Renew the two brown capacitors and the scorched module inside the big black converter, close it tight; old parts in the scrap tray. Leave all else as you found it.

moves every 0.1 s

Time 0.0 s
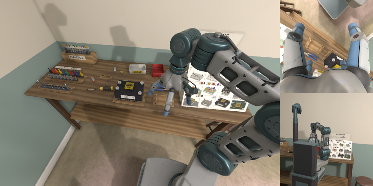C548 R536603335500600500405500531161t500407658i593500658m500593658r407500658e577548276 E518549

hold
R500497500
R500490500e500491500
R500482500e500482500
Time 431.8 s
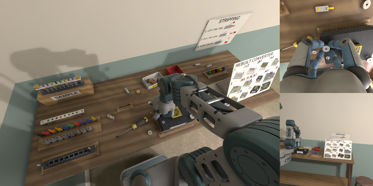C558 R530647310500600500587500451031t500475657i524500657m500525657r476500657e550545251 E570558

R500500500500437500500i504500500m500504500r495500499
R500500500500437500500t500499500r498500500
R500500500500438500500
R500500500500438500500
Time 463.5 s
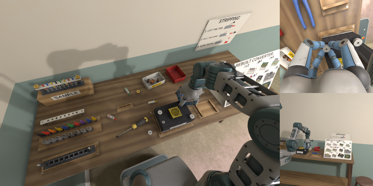C558 R566647327500600500428500431020t500481658i520500658m500519658r481500658e573553261 E570558

R500500500500562500500t500526484i464500475m500465475r537500474
R500499499500562500500t500525485i465500476
R500499499500562500500
R500499499499563500500t500524486
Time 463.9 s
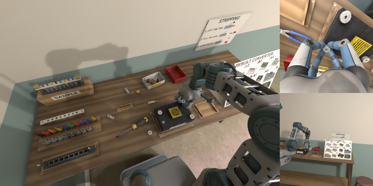C558 R566647327500600501401500513018t500482657i519500657m500518657r482500657e572552261 E570558

R500499500499563500500
R500499500500563500500
R500499499500562500500
R500499500500562500500e500499500
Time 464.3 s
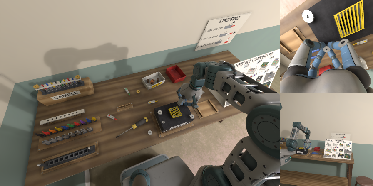C558 R566647327500600500448500586018t500482657i519500657m500518657r482500657e570551262 E570558

R499499500500562500500
R500499500500563500500
R500499500500563500500
R500499500500563500500
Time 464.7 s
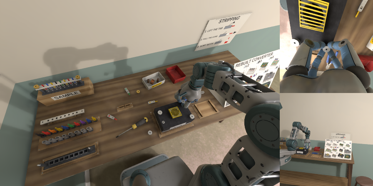C558 R566648327500600500524500597018t500482657i519500657m500518657r482500657e570551262 E570558

R500499500500562500500
R500499500500562500500
R500499500500562500500
R500499500501563500500
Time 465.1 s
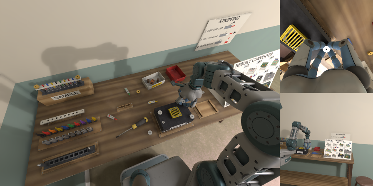C558 R566648327500600499595500531018t500482657i519500657m500518657r482500657e567550263 E570558

R500499500501563500500
R500499500500563500500
R500499500500562500500
R500499500500562500500
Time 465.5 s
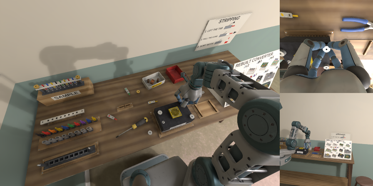C558 R566648327500600500584500445018t500482657i519500657m500518657r482500657e565549263 E570558

R500499500501563500500
R500499500500563499500
R500498500500558499500
R500498500500537500500
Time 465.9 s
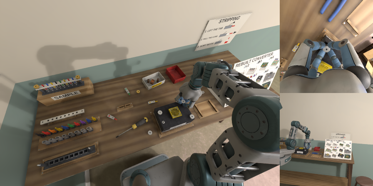C558 R566647327500600500515500401018t500482657i519500657m500518657r482500657e562549264 E570558

R500499500500515500500
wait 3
Rt500521488i468499479m500468479r533499478
R501498500t500517491i475499485m500475485r526499484
Ri475499485r526499484
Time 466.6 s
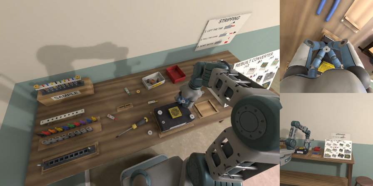C558 R566648327500600499509499400018t500482657i519500657m500519657r482500657e561549264 E570558

Ri475499485r527499484
Rt500519490i471499482m499471482r530499481
Rt500521488i468499479m499468479r533499478
Rt500523486i465499476m499465476r536499475
Rt500518490i473499483m500473483r528499482
R500497500501502500500t500506497i490500495m500490495r510500495
R500497500501500500500t500499500i501500500m500501500r499500500
R500497500500478500500t500497500i503500500m500503500r497500500
R500498500500453500500t500495500i505500500m500505500r495500500
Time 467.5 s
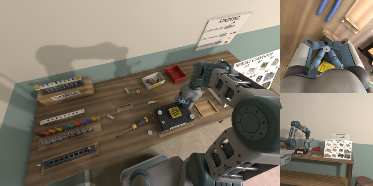C558 R566647328500600500519500402023t500480657i521500658m500521658r480500658e562548264 E570558

R500499499500440500500t500492500i508500500m500507500r492500500
R501500499500438500500t500494500m500507499r493500499
R500500500500438500500i503500500m500504500r496500500
R500500500500438500500m500501500
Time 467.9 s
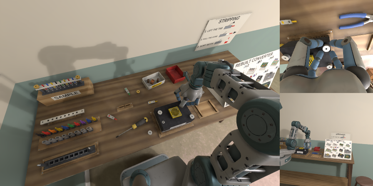C558 R566647328500600500588500452037t500473657i528500658m500528657r473500657e564549263 E570558

R500500500500437500500
R500500499500437500500
R500500499500438500500
R500500500500438500500
